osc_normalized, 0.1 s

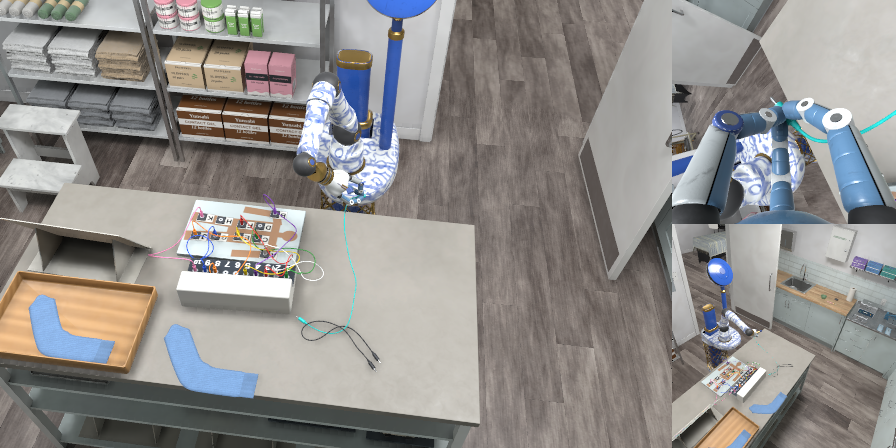R 457 84 305, -22 69 -69, 21 -65 -73, 1, tips 0 -6 143, 10 1 144, -10 0 144. Base. Camera 1849 149 1796, -64 -7 -76, -12 99 1

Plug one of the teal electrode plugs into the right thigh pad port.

[0.040, 0.023, 0.085, 0.031, 0.006, -0.191, 0.76, 0.000, 0.000, 0.000, 0.000, 0.000, 0.000, 0.000, 0.000, 0.000, 0.000, 0.000, 0.000]
